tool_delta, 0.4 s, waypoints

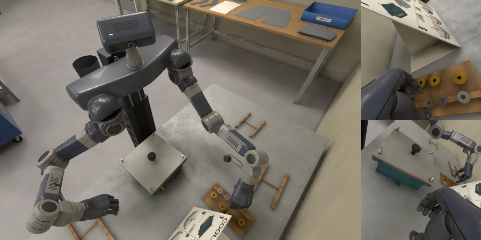R -335 775 209, 0 100 0, 85 1 53, 40, tips 15 19 124, 21 74 126, 4 74 125, -13 75 122, -28 76 109. L 191 866 259, 0 100 0, 47 0 88, 20, tips 15 -22 124, 16 -72 126, 6 -44 74, -10 -40 66, -21 -39 60. Base. Camera 916, -4 76 65, 100 5 0

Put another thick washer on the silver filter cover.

R500500500500500500501t500500500i500499500m500500500r500500500l500500500 L500500524500500501501t500500500i500501500m500500500r500500500l500500500 B500500500
